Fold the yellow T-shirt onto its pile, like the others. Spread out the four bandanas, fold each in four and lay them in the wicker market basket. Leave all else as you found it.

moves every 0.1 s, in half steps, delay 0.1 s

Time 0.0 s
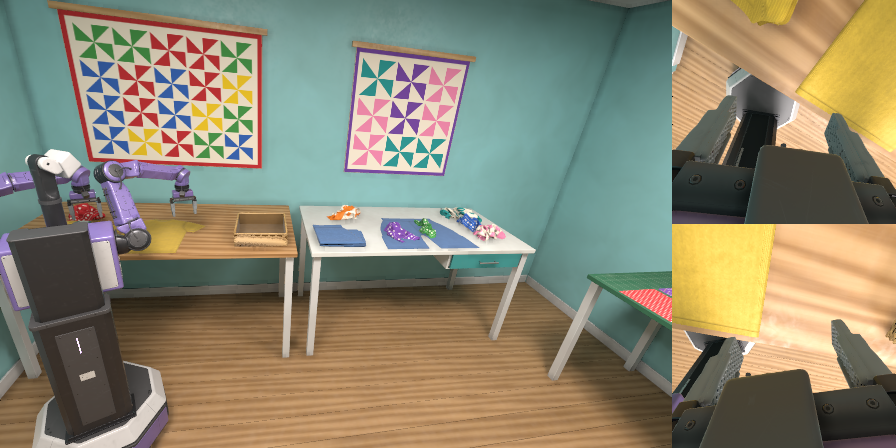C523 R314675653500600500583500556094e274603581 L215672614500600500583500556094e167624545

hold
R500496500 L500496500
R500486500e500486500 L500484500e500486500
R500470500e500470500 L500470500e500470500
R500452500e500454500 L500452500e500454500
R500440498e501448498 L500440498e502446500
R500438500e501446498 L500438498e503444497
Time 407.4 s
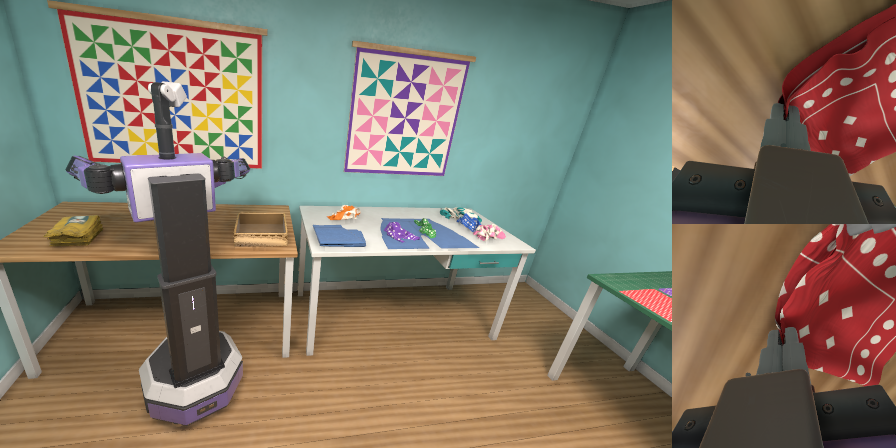C523 R300710675487599500423489563005e374619711 L270710668509600500549496587003e219610615

hold
hold
hold
R500488508498504500500 L498488509500496498500
R500474516496510501500 L499474519499490496500
R499454529492516502500 L498454532497482495500
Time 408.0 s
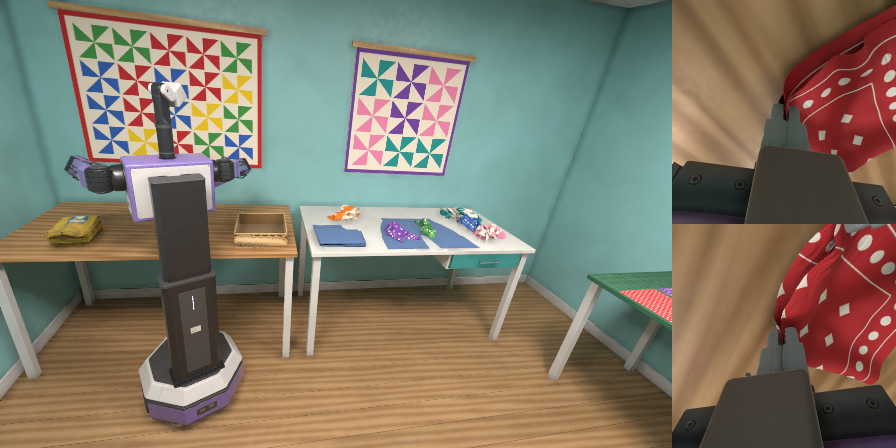C523 R300707676486599499424490565005e376618711 L270708669511599499547495588003e218609614

R499440535488522503500 L497440538494476491500
R500428539486526503500 L500428539493472489500
R500424539486528503500 L499424535493470489500
R502422531486530503500 L501420529493470489500
R502420524484530504500 L502418522493470489500
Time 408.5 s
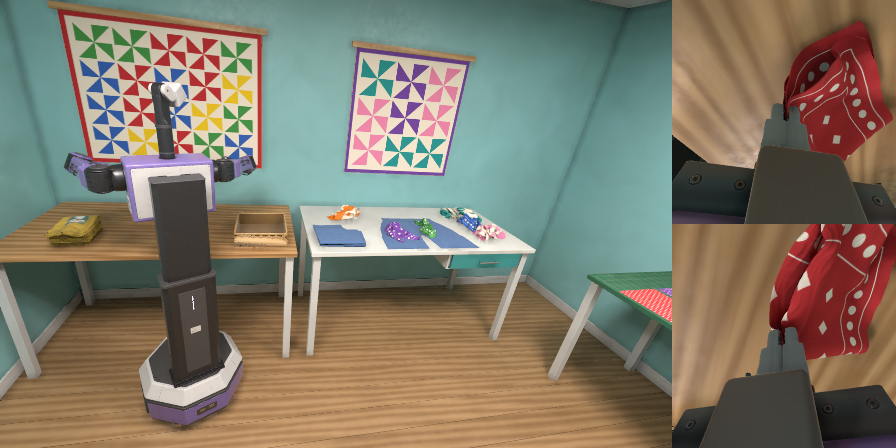C523 R300695683483598494435494576005e384613711 L270695676517599498532496595003e218606614

R504416516486528503500 L505416513493470489500
R506416509489524505500 L507416504494470491500
R509416502493516504500 L511416495496472491500
R511418495495510505500 L513416486498474492500
R512418489495506505500 L515420478499478494500
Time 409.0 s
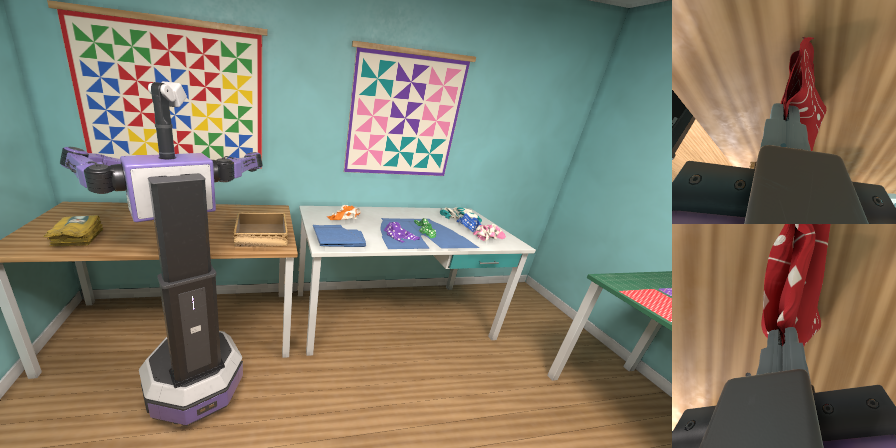C523 R301677686478597489452499588005e394607709 L271677679525597498509499600003e216599611

R511422485497506505500 L517422469501478496500
R512426481497506503500 L519426462499480494500
R513432476497506503500 L520430456500480494500
R512440474 L518440456499484496500
R510450475499502502500 L517452461499486496500
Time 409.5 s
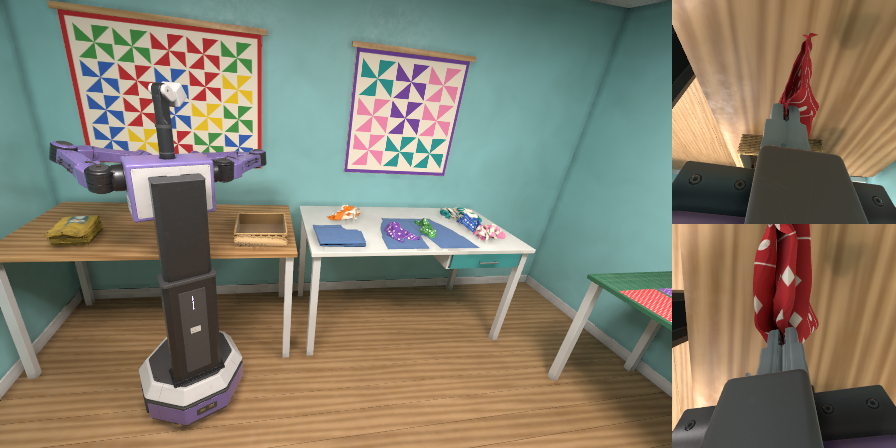C523 R304660683474596487456500590005e400602707 L275660673529596503492499600003e212592603

R507464480499502502500 L513464470500490498500
R506476484 L511474477500494498500
R504486493 L505486486
R501494498 L502494493
hold
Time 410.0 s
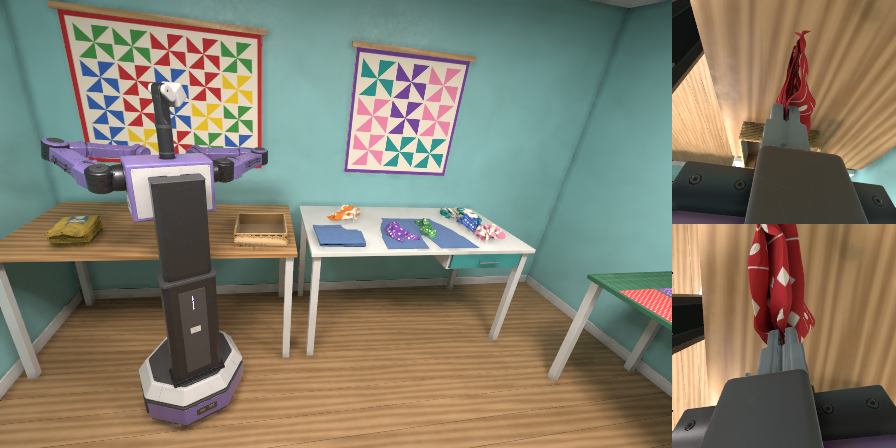C523 R305652679472595487458500591005e402600706 L278652666530595505485499599003e210589597

hold
hold
hold
hold
hold
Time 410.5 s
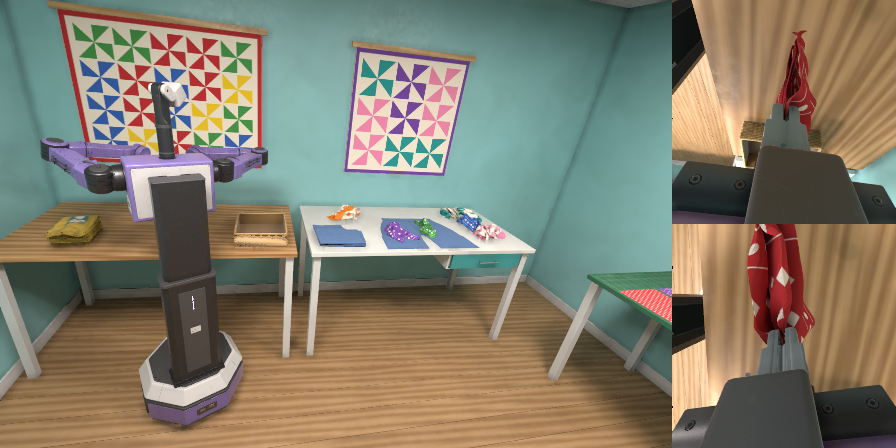C523 R305651679472595487458500591005e402600706 L278651666530595505485500599003e210589597

L500500500500498500500
B500500495
B500500487
B500500476
B500500466
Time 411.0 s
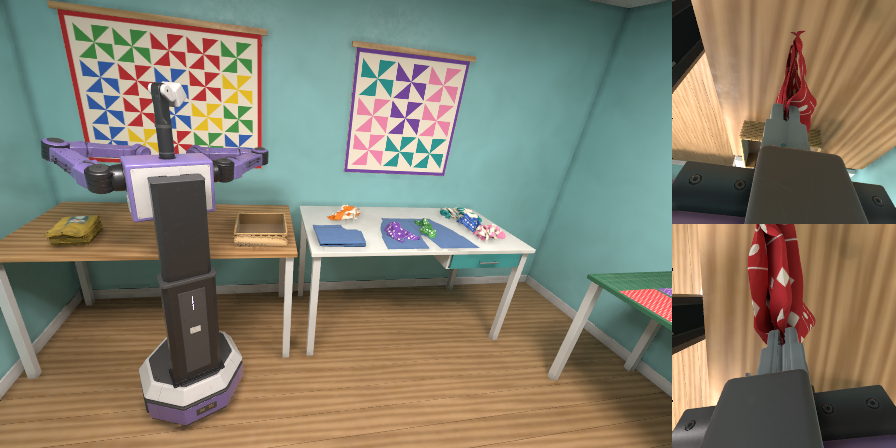C523 R306651679472595487459500591005e404600705 L278652666530595505486500599003e210589599

L502500501 B500500457
B500500449
R502500500 L502500501 B500500441
R502500500500502500500 L502500500500502500500 B500500434
B500500428
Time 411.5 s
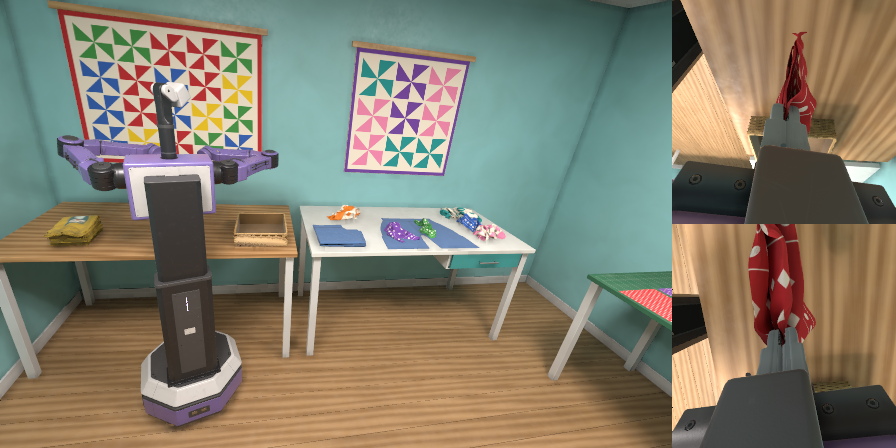C523 R323651683470595492476500597005e426600687 L294652675531595499504500600003e215589625

B500500423
R502498500 B500500419
B500500417
B500500415
B500500414
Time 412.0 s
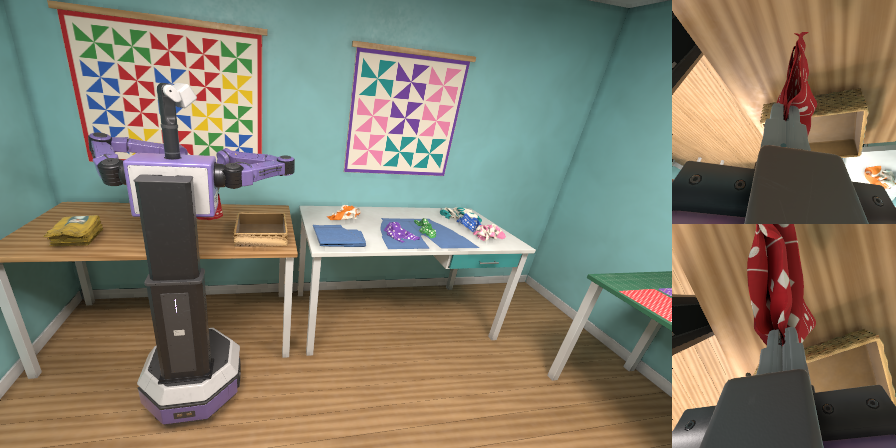C523 R350651682469595501505500600005e451600657 L320652683529595490532500595003e230589657

B500500415
L502498500 B500500417
B500500420
R500500498 B500500424
B500500430
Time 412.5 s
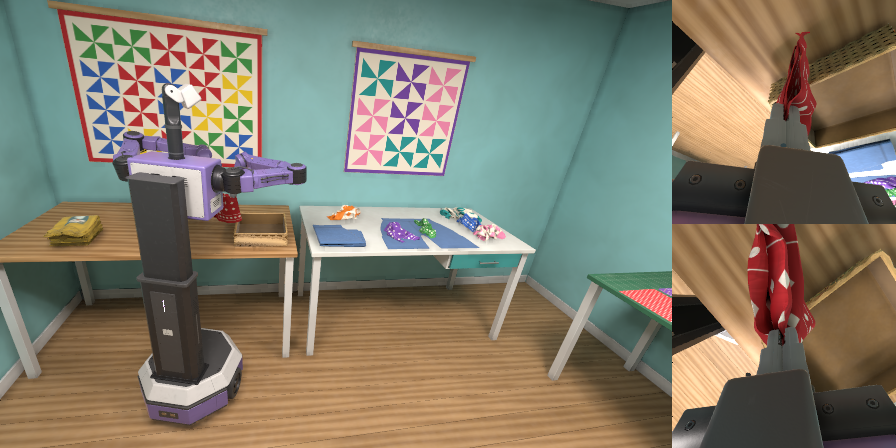C523 R375651674471595509532500595005e464600627 L346651683525595483557500582003e249589680

L498500499 B500500436
B500500444
R498500500 B500500452
B500500460
B500500469
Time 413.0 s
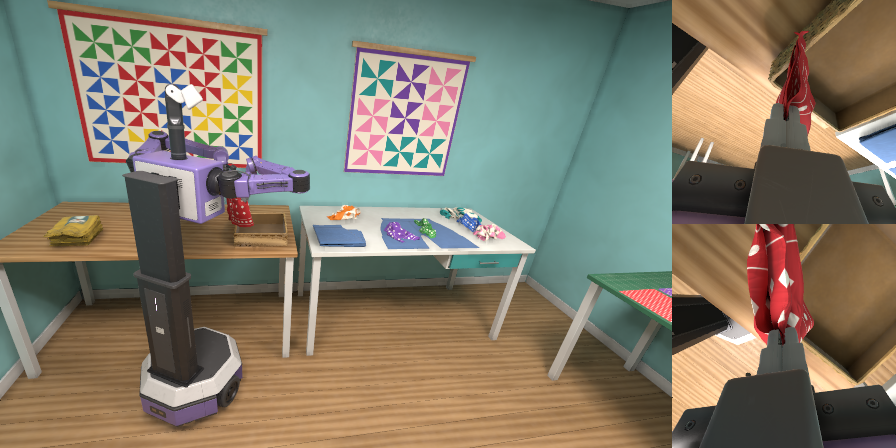C523 R393651661474595516553500585005e469600593 L367651678521595477574500567003e274589698

L499500502 B500500479
R498500500 B500500490
R497500503 L497500503
L496500501
hold
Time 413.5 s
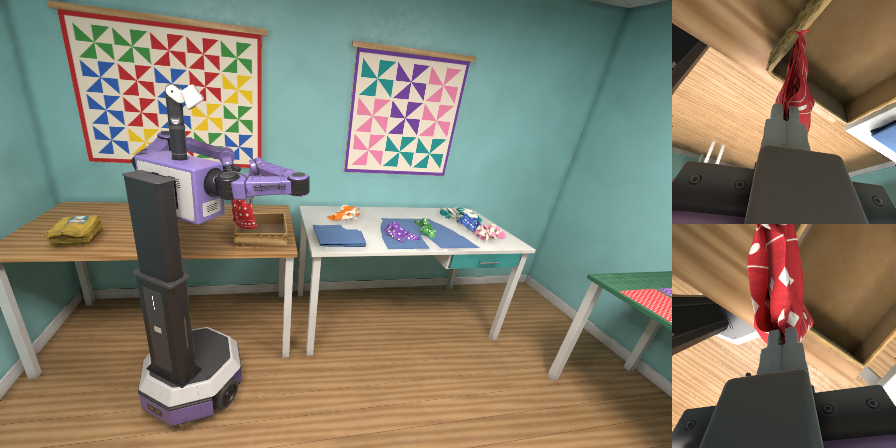C523 R397651658475595518558500582005e469600588 L372652676519595476578500563003e279589700

hold
hold
hold
hold
hold
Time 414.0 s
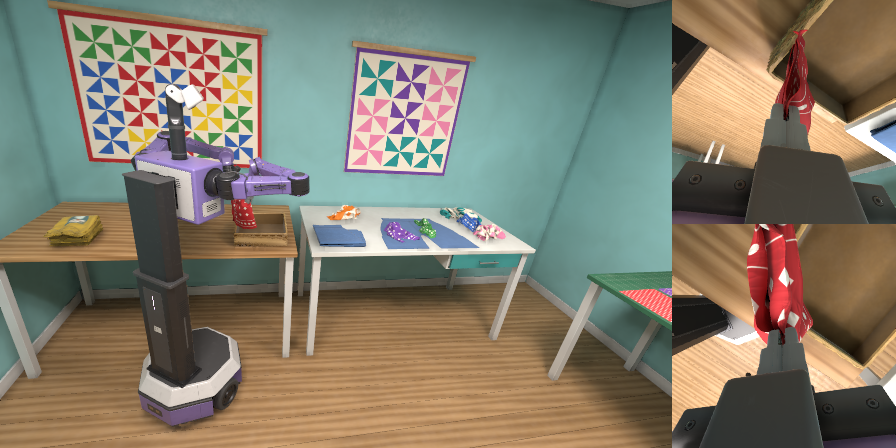C523 R397651659475595517557500582005e469600589 L372652676520595476578500563003e278589700

hold
R506500499500498500500 L506500492500498500500
R516500496500496500500 L513500484500494500500
R525500494500492500500 L522500474500490500500
R535500491500488500500 L530500465500486500500
R545500489500484500500 L540500455500480500500
R555502488500482500500 L546500447500476500500
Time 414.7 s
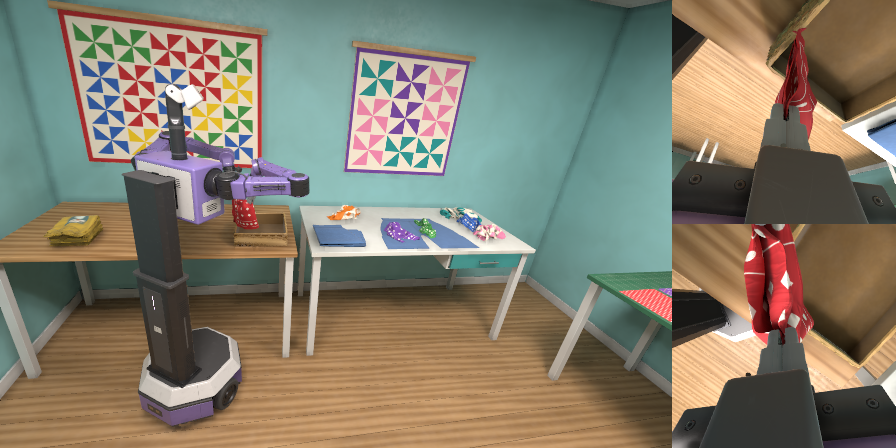C523 R400651658474595516554500584005e469600585 L375652672521595477574500567003e282588700

R561502489500480500500 L552502444500472500500
R564504490500478500500 L552502444500470500500
R564504492500474500500 L554504445500466498500
R563506494500472500500 L554504445500464498500
R559506497500470498500 L551506450500460498500
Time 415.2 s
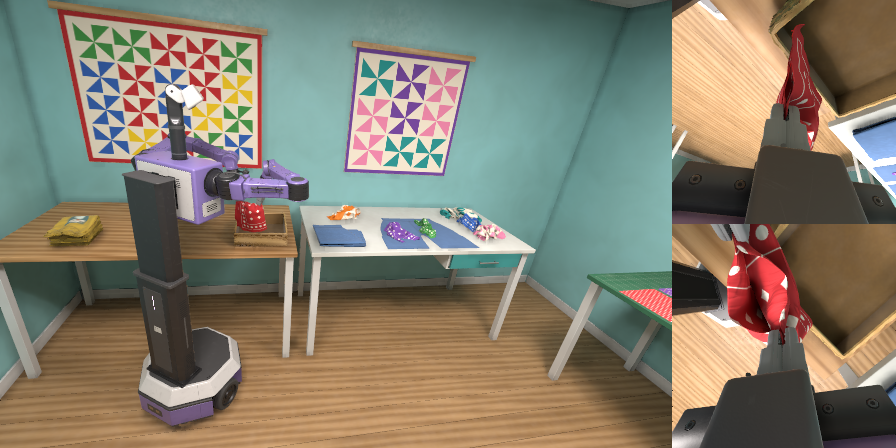C523 R413652656471595512540500592005e469602575 L386652660525595482559500581003e294587699

R557508498500468498500 L548508455500458500500
R549510500500466500500 L542510462500456500500
R541512500500466500500 L534512471500456500500
R527514501500466500500 L522514482500456498500
R517520502501468498500 L512520491500458498500
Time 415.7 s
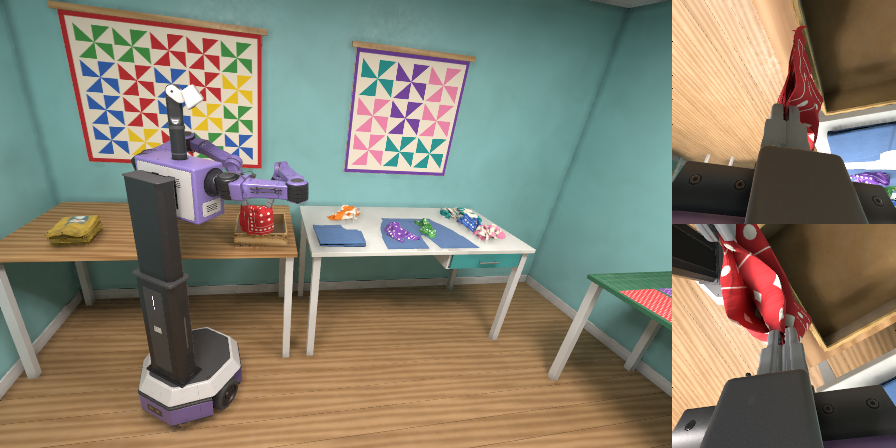C523 R426654655469595504514500599005e469602573 L397654650529595492527500596003e309586695

R504538507500476498500 L503536503500462498500
R500556515500484500500 L498554515500468500500
R496568524500490500500 L496568524500476500500
R495570530500492500500 L495570530500480500500
R493566537501494498500 L492568535500480502500
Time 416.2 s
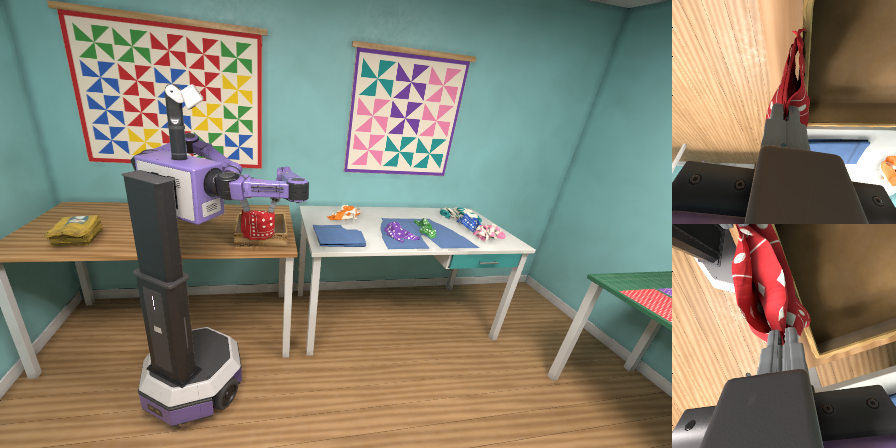C523 R427663657469595499499501600005e470603578 L398663652531595499503500600003e312589695

R490562544 L490562544500478502500
R489554552501500496500 L489554552501478504500
R488546559501504496500e492518566 L486546559499480504500e493514504
R487544563501506496500 L487544563499482504500e480522511
R487544563501506496500 L485544564499482504500e480524511
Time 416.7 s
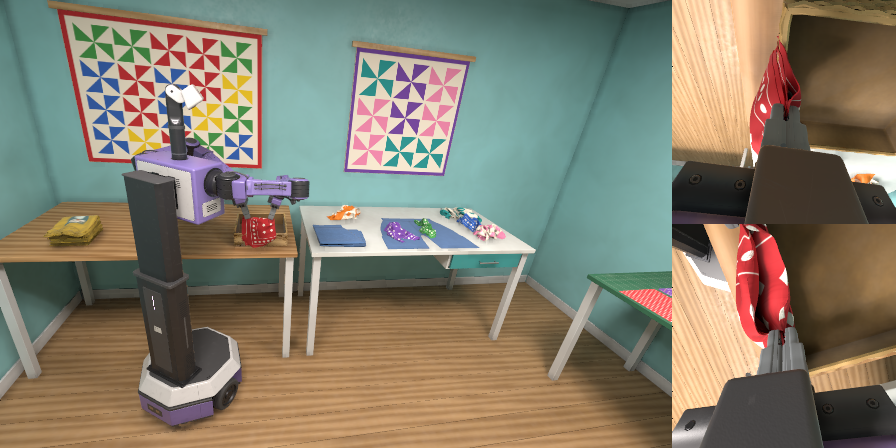C523 R425676667471596498496501600005e469605591 L396676661529596504488500599003e311594696

R487544563503508495500 L487544563499482504500
R487546563502508493500 L487546561501484504500
R489546561501510496500 L489546561500484502500
R489546561501510496500 L489548561499484502500
R488548559501512496500 L487550561499484504500
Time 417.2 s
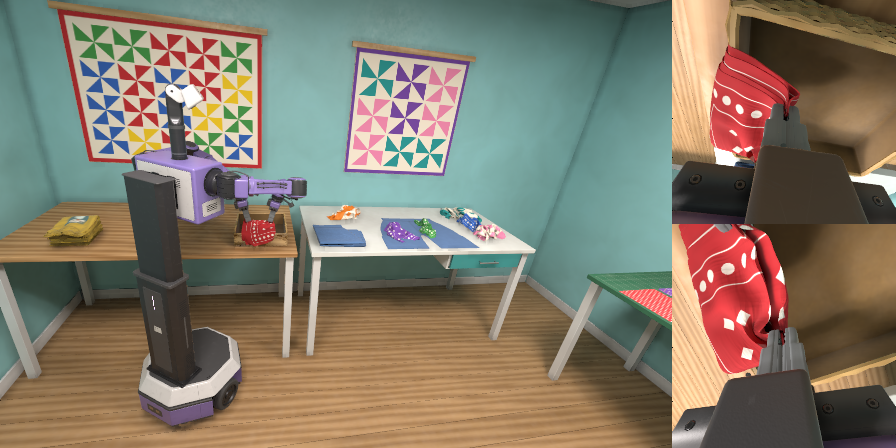C523 R423687681474597500502500600005e465609606 L393686675525597507475500597003e307600698

R488548559502512493500 L486550559497484505500
R488550559504512493500 L486548559497484505500
R488550559504512493500 L488548559495482503500
R488548559504512493500 L489546561495482503500
R489546561504514491500 L489546561493480506500
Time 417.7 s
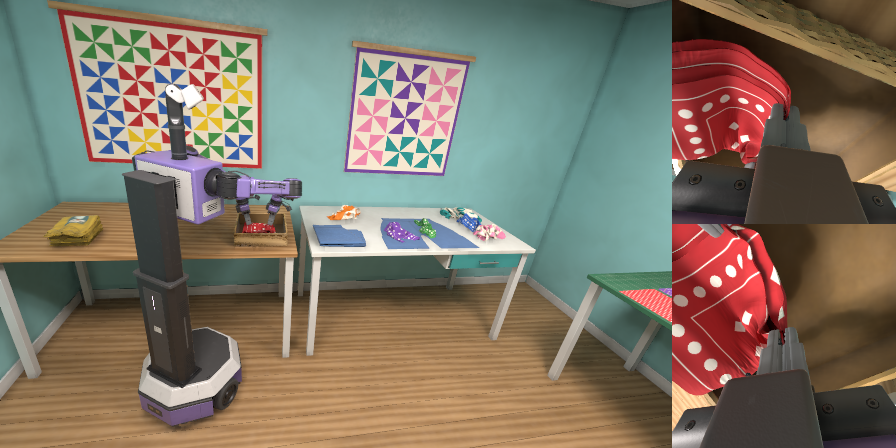C523 R420699696479598504512499599005e457616621 L390699690521598507462502592003e305608699

R489542563504516491500 L487542563493480506500
R488538565503516489500 L487538563491480506500
R489530561503514489500 L487532561493480506500
R488526557501514489500 L488526557493482506500
R491520546502512491500 L489522546495484505500
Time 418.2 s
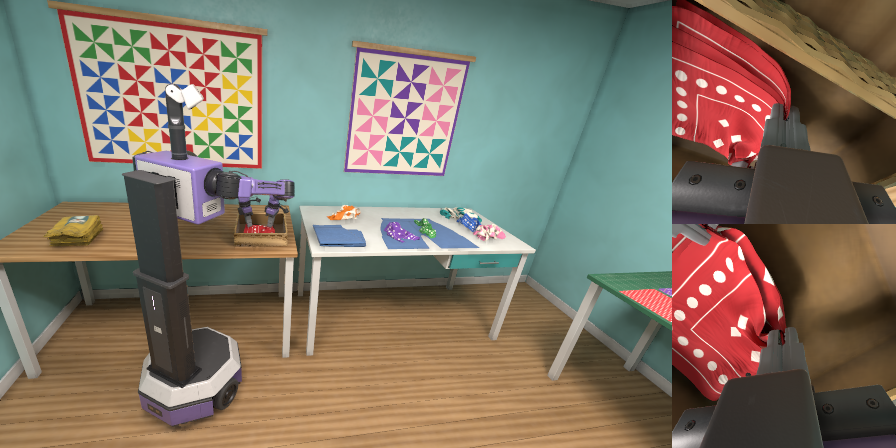C523 R417707708485599507522496598005e448620630 L388707702516599504449505586003e305614699

R493516539500512494500 L491516539497488505500
R495512530500508494500 L495512528497490505500
R495510522501508496500 L497508521
R497506513 L499504513499496502500
hold
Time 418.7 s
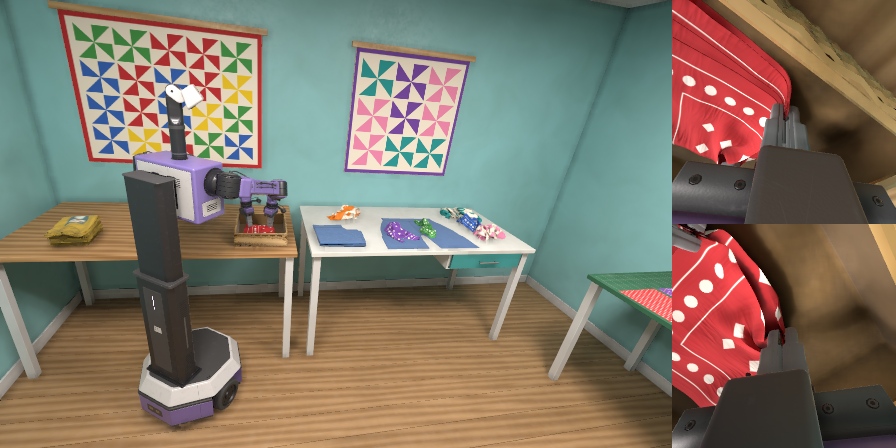C523 R416711717491599508530495595005e439623637 L386711711512599502441506581003e306617698

L500500500
R500500500
hold
R500500500500500500513 L498500500500500500514
hold
R500498500 L500498500
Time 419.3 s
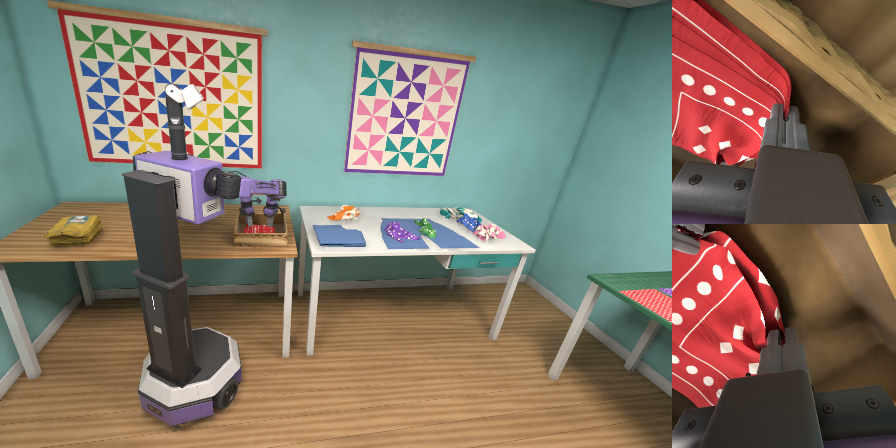C523 R416711717492599508530494595018e438623637 L386711711511599502441505580017e306617698

hold
R500496500 L502496500
hold
L500498500
hold
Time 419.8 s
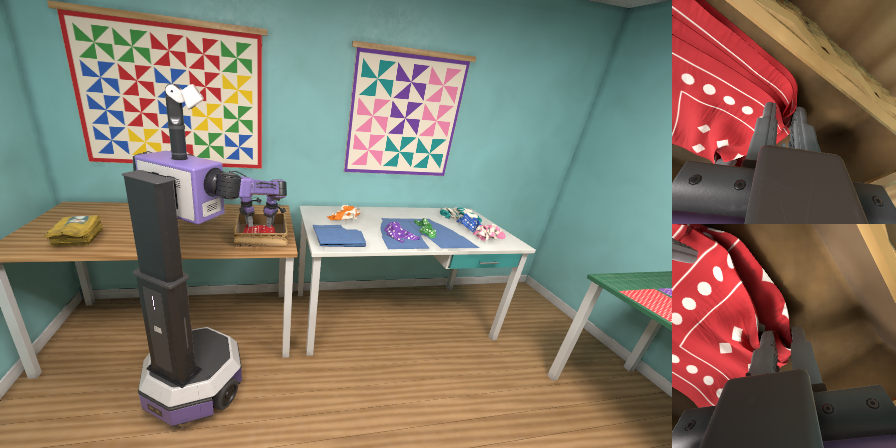C523 R416710717492599508530494595018e439623637 L386710712511599502441505580017e306617698

hold
R500496508500498500503 L495496505502500500503
R502488514498494500506 L491490513502500500506
R502476518498486500500 L485476514502506501500
R504462516498478499500 L483464513501512504500
R506454507497472497500 L483456506501518504500
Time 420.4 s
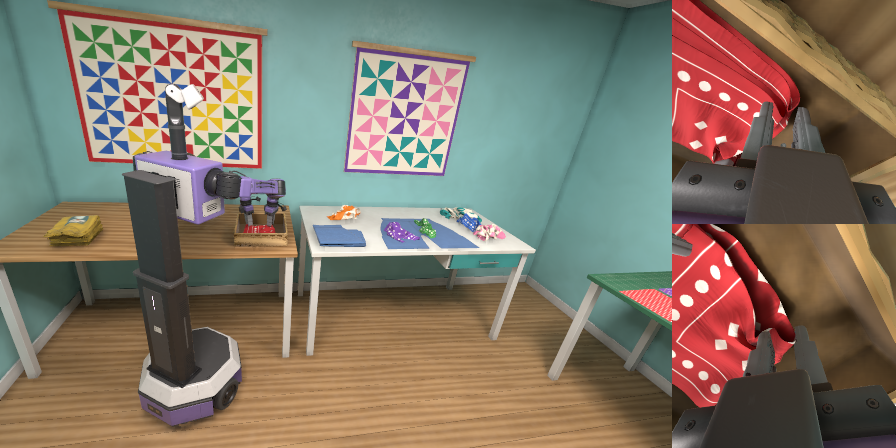C523 R416707720491599507523496597024e436622639 L384707714511599503443504582023e304614699

R507448496495468497500 L485454498501520506500
R509450485495470497500 L488454493503522505500
R509450479496472499500 L490456492503522505500
R508454473496474499500 L491462490501520504500
R507456469496478499500 L495464489501516504500
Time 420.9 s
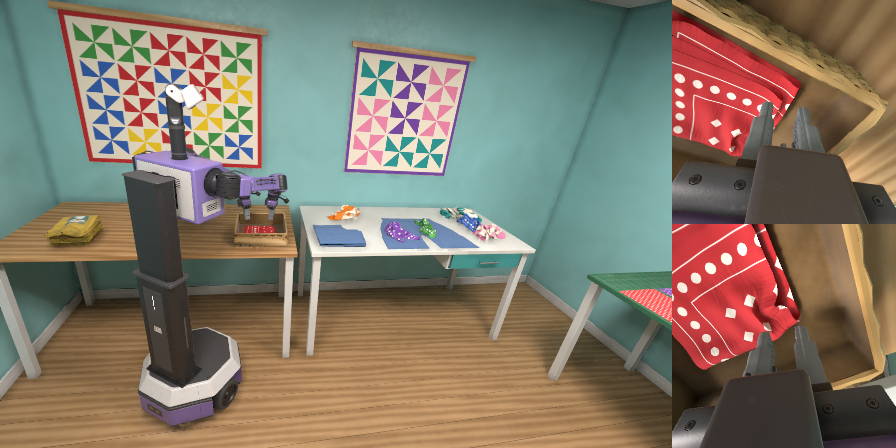C523 R418696717492600502501498600024e440615638 L381697713508600503457501590023e302607700

R507462469498482499500 L497470488501512504500
R507470471498486499500 L499476490500510502500
R505478478498490499500 L500482492500508502500
R502484483498492499500 L500488494
L500492498
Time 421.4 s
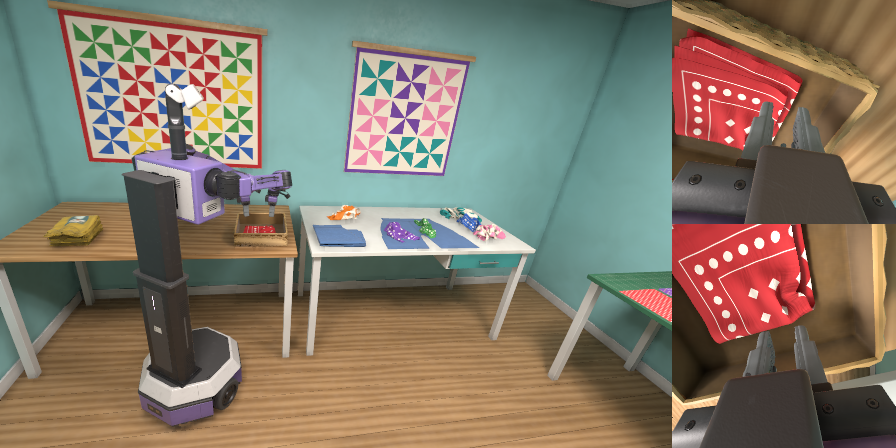C523 R419689712493600500490500600024e445610635 L381692711506600503464499593023e301603700

L500496500500502500500
L500498500
hold
hold
R495500489 L500504500498498500500
R490500476502498500495 L498510500496498501495
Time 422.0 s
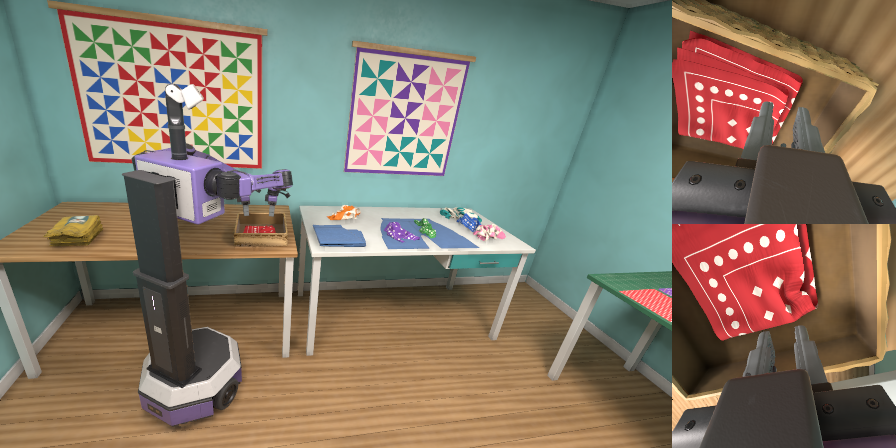C523 R419689711493600499489500599024e445609635 L381692710506600503464499593023e301603700

R483502457503496497500 L498518500494496501500
R477502444503494497491 L498524499494496501490
R472506437505494497500 L498528499492496502500
R469508436505494497495e531498467 L498530499492496502496
R465512437505494495500 L498532500490494502500
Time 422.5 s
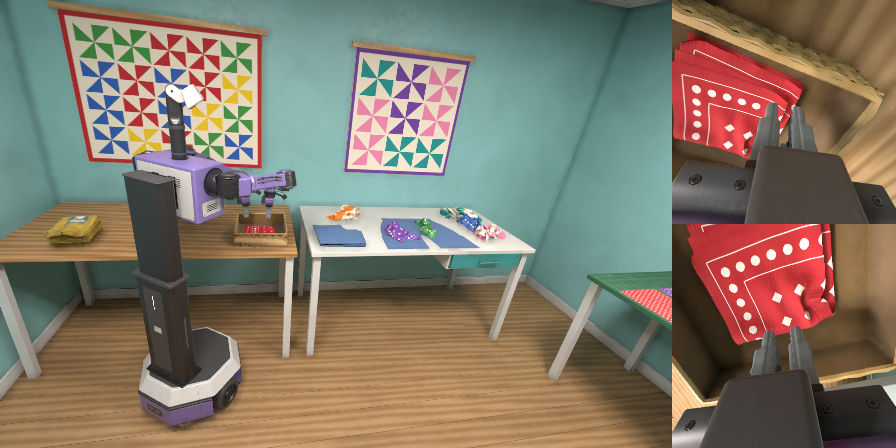C523 R415690702495600501487498599015e451608629 L381696711505600499462503592013e302606700

R466516439503492495500 L500536500490494502500
R463520445505494495500 L500536500490494502500
R464532449503496497497 L498542499492494500497
R464544457504498499500 L498540499
R468552465 L498538500496496499495
